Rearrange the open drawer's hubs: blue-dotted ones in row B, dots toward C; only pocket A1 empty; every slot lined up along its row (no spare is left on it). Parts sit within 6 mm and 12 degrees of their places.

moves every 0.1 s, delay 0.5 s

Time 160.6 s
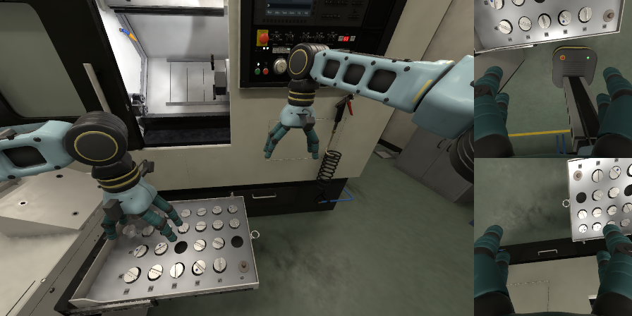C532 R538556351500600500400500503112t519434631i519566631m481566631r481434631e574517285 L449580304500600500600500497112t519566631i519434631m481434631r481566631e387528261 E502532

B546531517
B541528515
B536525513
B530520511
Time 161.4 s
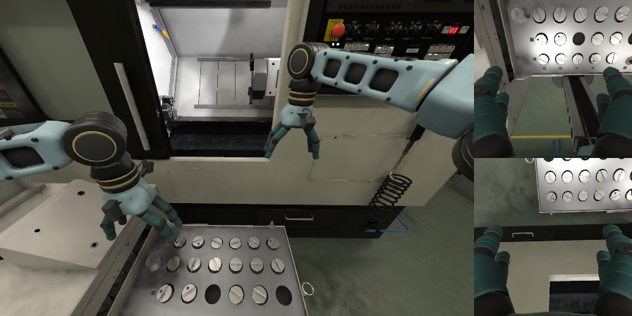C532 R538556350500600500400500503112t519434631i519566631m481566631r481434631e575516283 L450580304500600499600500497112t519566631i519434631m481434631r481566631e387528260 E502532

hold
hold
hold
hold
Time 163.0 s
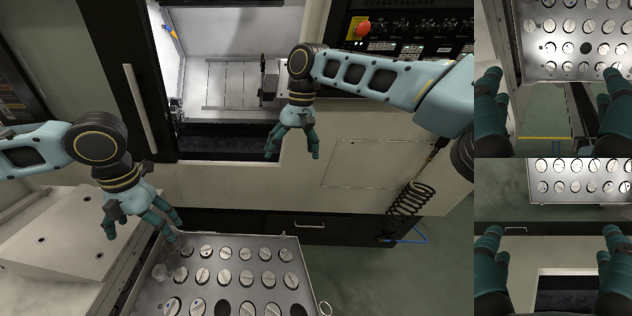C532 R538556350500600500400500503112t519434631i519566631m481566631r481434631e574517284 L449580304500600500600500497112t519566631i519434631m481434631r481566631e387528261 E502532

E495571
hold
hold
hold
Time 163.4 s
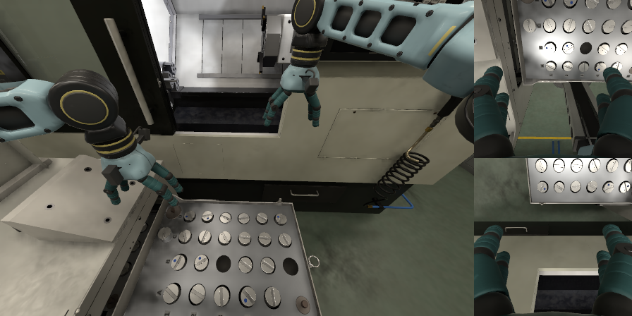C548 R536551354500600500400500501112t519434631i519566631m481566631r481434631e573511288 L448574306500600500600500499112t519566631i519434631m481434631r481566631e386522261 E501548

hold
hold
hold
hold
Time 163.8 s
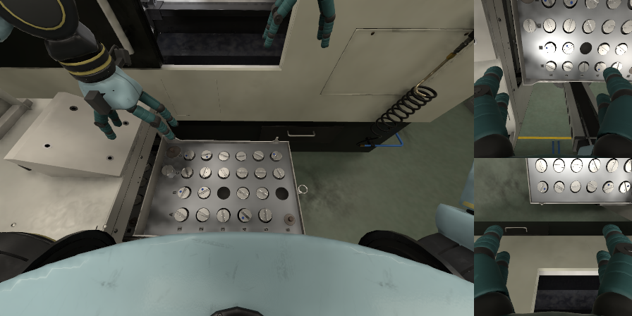C562 R534547358500600500400500499112t519434631i519566631m481566631r481434631e572507293 L447570308500600500600500501112t519566631i519434631m481434631r481566631e385518263 E500562

R500505497500497500500t500512500i500488500m500488500r500512500 L502504498500511500500t500488500i500512500m500512500r500488500
R500512496500492500500 L504509497500524500500
R498526494500487500500t500511500i500489500m500489500r500511500 L507519495500542500500t500489500i500511500m500511500r500489500
R497539493500483500500t500510499i500490499m500490499r500510499 L509529494501555500500t500489499i500510499m500510499r500490499e500510510
R497552491500480500500t500511500i500490500m500490500r500510500 L511540493501564500500t500489500i500511500m500511500r500489500e500512512
R497561490500478501500t500511500i500489500m500489500r500511500 L512546493500568500500t500489500i500511500m500511500r500489500e501513514
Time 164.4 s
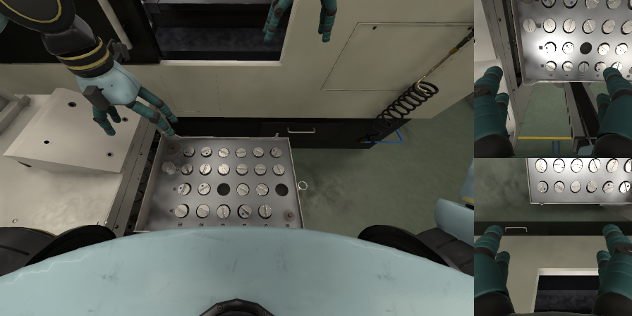C562 R534547358500600500400500498111t519437632i519564632m481564632r481436632e572507293 L447570308500600500600500499111t519563631i519436631m481436631r481564631e385518263 E500562

R496565490500478501500t500512500i500489500m500489500r500511500e515518506 L512550492500569500500t500489500i500512500m500512500r500488500e503514516
R496567490500478501500t500504500i500490500m500490500r500510500e512520508 L512551492500569500500t500495500i500510500m500510500r500490500e504515518
R496567490500478500500t500505500i500496500m500496500r500504500e509521509 L512552492500570499500t500495500i500504500m500504500r500496500e505515519
R496568490500478500500i500496500m500496500r500504500e507524511 L512552492500570499500t500499500e507515521
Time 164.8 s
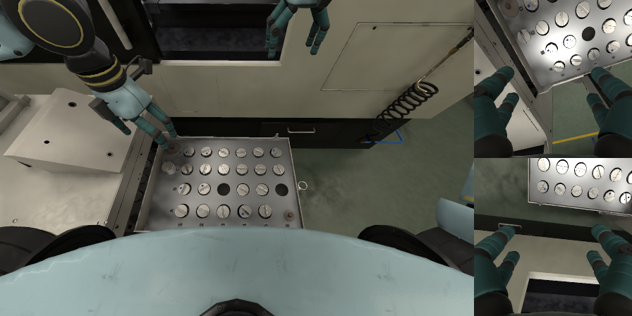C562 R533558356501600500402501481081t519452631i519549631m481549631r481451631e577510294 L449579307500600500584500446080t519547631i519451631m481451631r481549631e385521266 E500562

R496568490500478500500t500507499i500491499m500491499r500509499e504525511 L512552492500570499500t500493499i500509499m500509499r500491499e508518522
R496568490500478501500t500501500i500498500m500498500r500502500e502527512 L512552492500570499500t500499500i500501500m500501500r500499500e508525523
R496568490500478501500e500528512 L512552492500570499500t500492499i500511498m500511498r500489498e510526522
R496567490500479501500e497530512 L512552492500569499500t500502500i500498500m500498500r500502500e510529522
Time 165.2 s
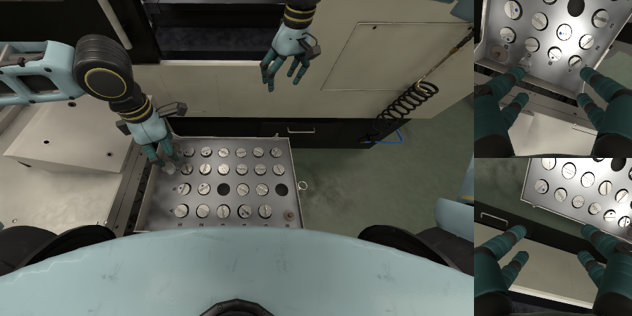C562 R531580354500600500410500457061t519461631i519539631m481539631r481461631e581516296 L453596305499600500521500402060t519538631i519462631m481462631r481538631e386526272 E500562

R496568489501479500500e498536512 L511552492501569499500e512530521
R496568490501478500500e498541512 L511552492501569499500e514529520
R496568490501478500500e496542511 L512552492501570500500e516532519
R496567490500478501500e492540509 L512552492501570500500e517532519
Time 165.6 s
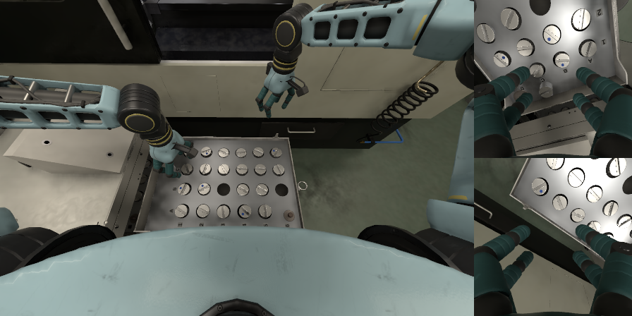C562 R529606350500600499426500433055t519465631i519535631m481535631r481465631e582524300 L457616303500600499437499423048t519532631i519468631m481468631r481532631e389533279 E500562

R496562490500478501500e491539507 L512548492500570500500e516532516
R496555490501479501500e493540504 L511543493500568500500e515532512
R497542492501482500500e495533502 L509532494500558499500e512526508
R497529494501486500500 L507522495501546499500e508517505
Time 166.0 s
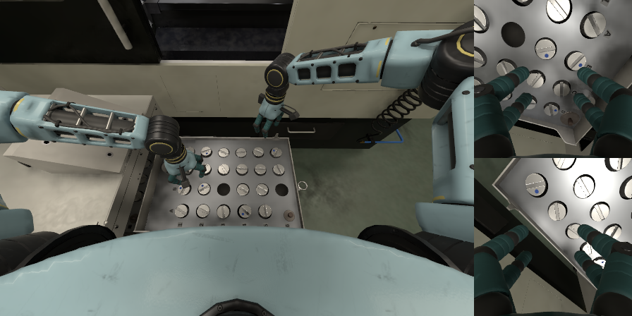C562 R528626348501600500442500419056t519464631i519536631m481536631r481464631e581536304 L460631301500600500402500481055t519536631i519464631m481464631r481536631e394542287 E500562

R499516496501491500500 L504512496501529500500
hold
hold
hold
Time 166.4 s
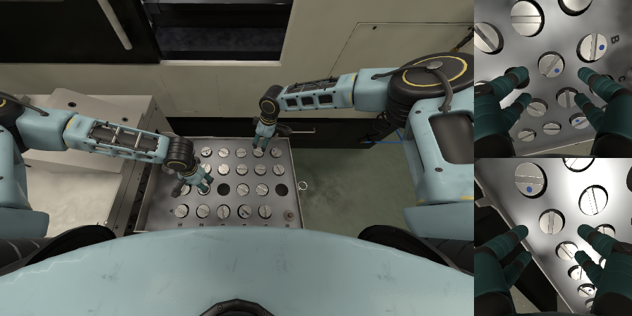C562 R527645345500600499463499407056t519464631i519536631m481536631r481464631e579549306 L464646299500600499416500554056t519536631i519464631m481464631r481536631e399553291 E500562

hold
hold
hold
hold
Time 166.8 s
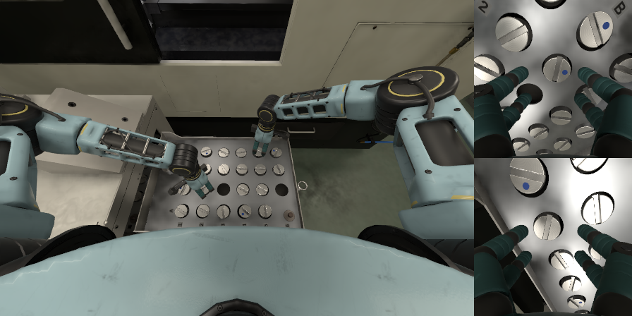C562 R526649344500600500470500405056t519464631i519536631m481536631r481464631e578552306 L465649298500600500432500573056t519536631i519464631m481464631r481536631e400554292 E500562

hold
L500499499
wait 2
R500503500500502500500 L500504500500501500500
R500508501500504500500 L500509501500502500500
R499517504500507500500 L499518503500503500500
R498524506500510500500 L499523505500503500500e503516500
R497523507500511500500 L499523505500503500500e502517499
R498519505501512500500 L499519504500504500500e500517497
R499517502501510500500 L499518502e502513499
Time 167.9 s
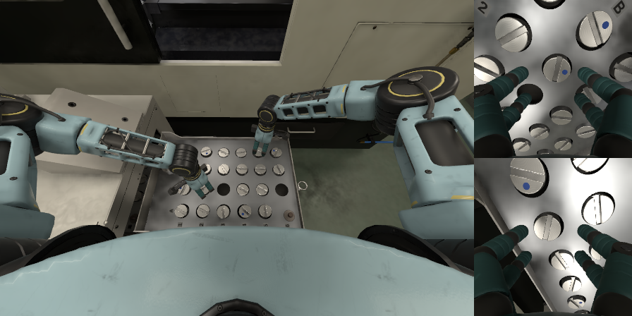C562 R526649344500600500469500405056t519464631i519536631m481536631r481464631e578552306 L465649298500600500432500574056t519536631i519464631m481464631r481536631e400555292 E500562

R500518500501508500500 L500519501501503500500
R500520499 L500520500
R500519499 L500519499
R500514499 L500513499
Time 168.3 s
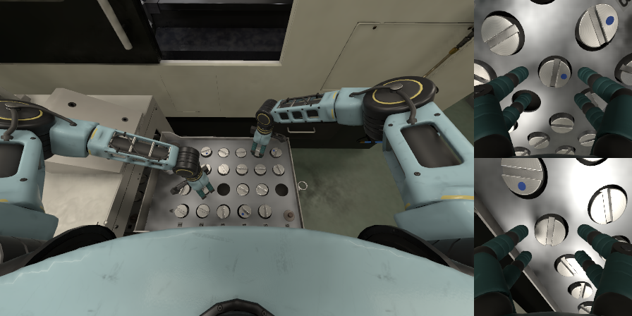C562 R526657346500600499459499409056t519464631i519536631m481536631r481464631e574558306 L465656300500600500435500576056t519536631i519464631m481464631r481536631e401560292 E500562

hold
hold
hold
hold
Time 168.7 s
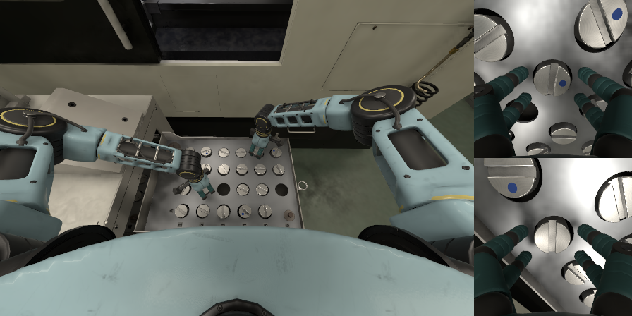C562 R525663347500600500452500413056t519464631i519536631m481536631r481464631e571563306 L464663300500600500438500578056t519536631i519464631m481464631r481536631e403564293 E500562

Rt500505500i500495500m500495500r500505500 Lt500495500i500505500m500505500r500495500
R501502499
hold
Rt500505500i500495500m500495500r500505500 Lt500495500i500505500m500505500r500495500
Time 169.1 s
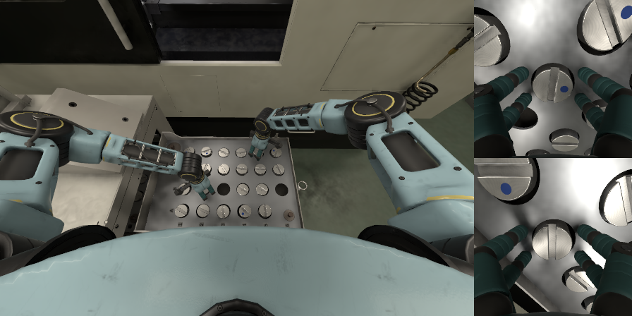C562 R525665348500600500451500413056t519464631i519536631m481536631r481464631e571564306 L465665301500600500438500578055t519536631i519465631m481465631r481537631e403565293 E500562

Rt500505500i500495500m500495500r500505500 Lt500495500r500495500
Rt500505500i500495500m500495500r500505500 Li500500501m500505500
Rt500505500i500495500m500495500r500505500 L499502499t500495500i500499500r500495500
Rt500505500i500495500m500495500r500505500 Lm500505500r500495500
Rt500505500i500495500m500494500r500506500 Lt500496500m500505500r500495500
Rt500506500i500495500 Lt500496500r500500501
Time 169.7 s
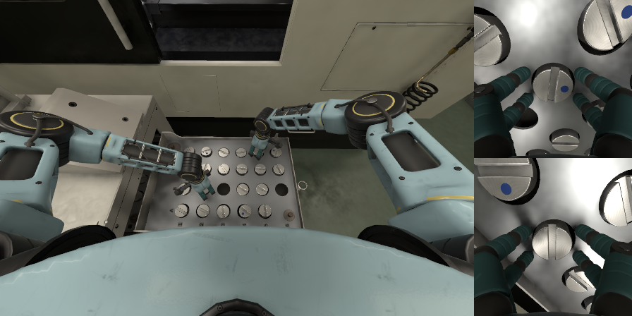C562 R525664348500600500451500413048t519468631i519533631m481533631r481467631e571564306 L465665301500600500438500578047t519531631i519467631m481467631r481533631e403565293 E500562

R500503499t500500499i500494500m500494500r500506500 Lt500496500m500505500r500501500
Rt500499500i500494500m500494500r500506500 Lt500501500
Rt500502499i500498499m500498499r500502499 Lm500505500
Rt500506499i500493498m500493498r500508498 Lt500497499i500505500m500504499r500494499
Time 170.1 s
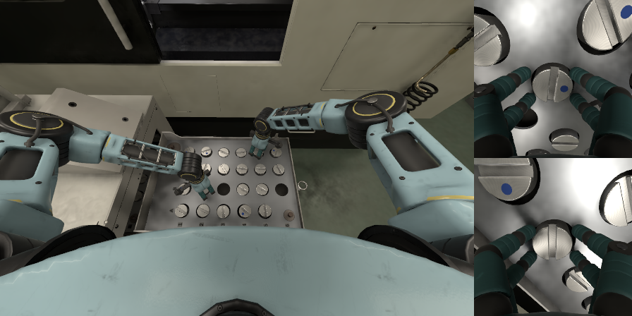C562 R525664348500600500451500413039t519474631i519529631m481529631r481472631e571564306 L465665301500600500438500578042t519526631i519467631m481470631r481529631e403565293 E500562

Rt500510498i500488497m500488497r500513497 Lt500493499i500510499m500508499r500489498
Ri500487497m500487497r500513497 Lt500491498i500512498m500511498r500487497
R500501499500496500500 L499501500500504500500
R501498499500489500500i500489497 L499498500500511500500t500493498m500512497r500492498
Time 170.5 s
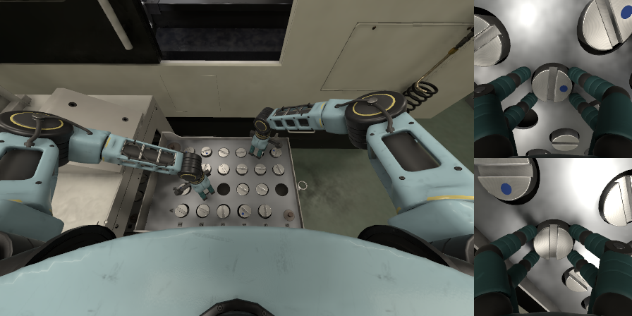C562 R525664348500600500451500413035t519474631i519526632m481526632r481474632e571564307 L465665301500600500438500578042t519525631i519467631m481473631r481530631e403565293 E500562

R501497499500479500500m500489497 L499497500500522501500i500507499e500497501
R501496498500468500500i500488497 L500496499500533501500e500499500
R500497498500463500500 L501497499500538500500m500513497
R500499498500466500500 L500500499500535500500
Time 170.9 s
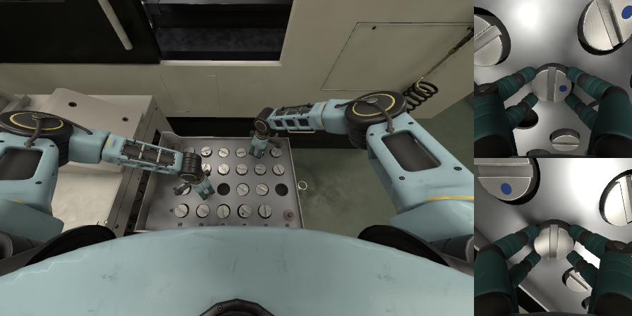C562 R525664347500600500453500412032t519477631i519525631m481525631r481476631e571564306 L465665301501600500440500580032t519522630i519473630m481473631r481523630e403565293 E500562

R500501498500475500500e497501500 L500501499500526500500e501501500
hold
hold
hold
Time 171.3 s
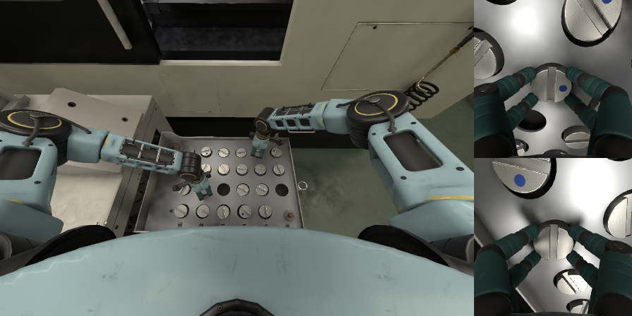C562 R526664347500600500480500402032t519477631i519525631m481525631r481476631e572563305 L464664300500600500466500594032t519522630i519473630m481474631r481523630e403564292 E500562

hold
hold
Rt500504499i500494499m500494499r500506499 Lt500497499i500503499m500506499r500496499
R500496499t500499500i500499500m500499500r500499500 L500497499t500499500i500499500m500499500r500499500
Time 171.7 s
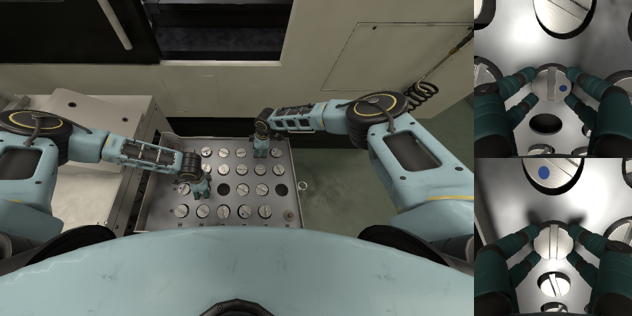C562 R526665347500600500502500400032t519477631i519525631m481525631r481476631e571563306 L464665300500600499488501599032t519522630i519474630m481474631r481523630e403564293 E500562

R500489499t500498500i500502500m500502500r500498500 L500489499t500502500i500498500m500498500r500502500
R502482499t500496500i500504500m500504500r500496500 L500482501501499500500t500504500i500496500m500496500r500504500
R510482499500505500500t500489500i500511500m500511500r500490500 L500482509501490500500t500510500i500493500m500494500r500508500
R520486498500510500500t500489500r500489500 L500487521500478500500i500495501m500496500r500508501
R539493499500518500500i500507500m500507500r500492500 L500493542500462500500i500498501
R552497499500524500500 L499497558500449500500
R552499499500529500500 L499499557500440500500t499501501r500502500e511507506
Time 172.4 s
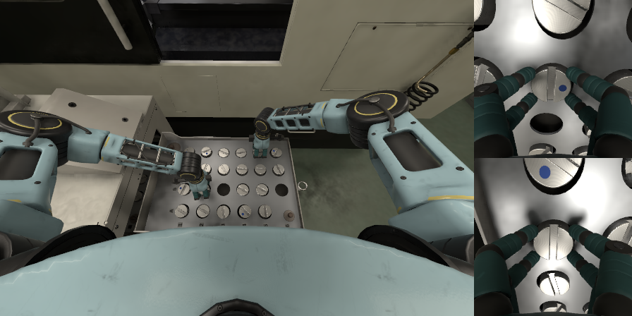C562 R525663347500600500502500400035t519475631i519526631m481527631r481474631e573562306 L464663300500600500488500599035t519523630i519472630m481471631r481524630e402563292 E500562

R542501498499530500500 L499500545500438500500e510507505
R525506498499526500500e514506493 L499505526501446500500e508509503
R512511498500521500500 L499511512501457500500e507512501
R504516498500513499500 L499516504501473500500e505510500
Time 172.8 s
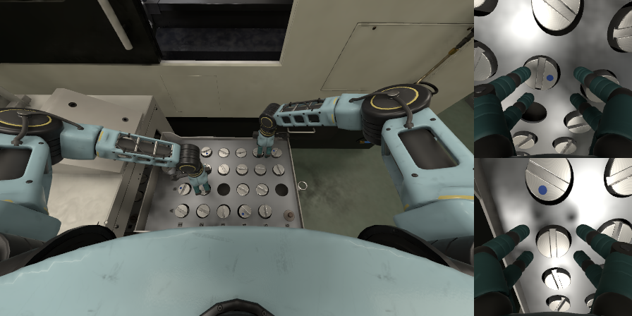C562 R533659347500600500489500401055t519464631i519536631m481536631r481465631e582558304 L464659310500600500461500592049t519532630i519467631m481467631r481531631e403563293 E500562

R501516499 L500516501e505509500
R500512499 L500512500
R500506499
hold
